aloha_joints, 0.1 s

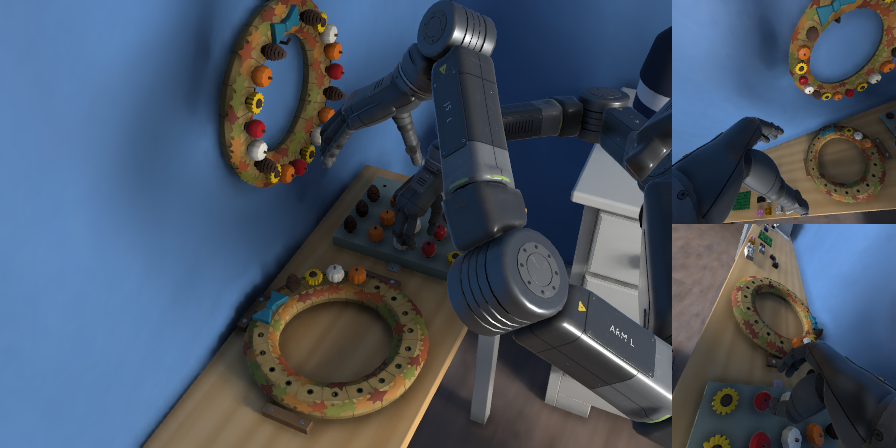R joints 54 69 -44 110 90 -63 -20, 471 -284 90, 1 0 -100, 62 79 0, 39, tips 15 20 124, 24 73 126, 6 74 125, -10 40 66, -21 39 60. L joints 138 9 -79 71 88 -102 62, 500 -13 482, 0 0 -100, -100 0 0, 96, tips 15 12 123, 21 -106 124, 4 -106 125, -13 -107 122, -28 -104 102. Torso joints 193. Base. Camera 315 853 1139, 21 -72 -66, -97 -23 -5
[2.400, 0.158, -1.372, 1.233, 1.537, -1.775, 1.076, 1.00, 0.015, 0.012, 0.123, 0.021, -0.106, 0.124, 0.004, -0.106, 0.125, -0.013, -0.107, 0.122, -0.028, -0.104, 0.102, 0.949, 1.206, -0.762, 1.918, 1.563, -1.104, -0.351, 0.40, 0.015, 0.020, 0.124, 0.024, 0.073, 0.126, 0.006, 0.074, 0.125, -0.010, 0.040, 0.066, -0.021, 0.039, 0.060, 0.193, 0.000, 0.000, 0.000]

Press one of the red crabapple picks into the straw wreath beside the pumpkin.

[2.399, 0.157, -1.373, 1.231, 1.536, -1.774, 1.074, 1.00, 0.015, 0.012, 0.123, 0.021, -0.106, 0.124, 0.004, -0.106, 0.125, -0.013, -0.107, 0.122, -0.028, -0.104, 0.102, 0.891, 1.274, -0.754, 1.950, 1.583, -1.049, -0.354, 0.40, 0.015, 0.019, 0.124, 0.024, 0.073, 0.126, 0.006, 0.074, 0.125, -0.010, 0.040, 0.066, -0.021, 0.039, 0.060, 0.193, 0.000, 0.000, 0.000]
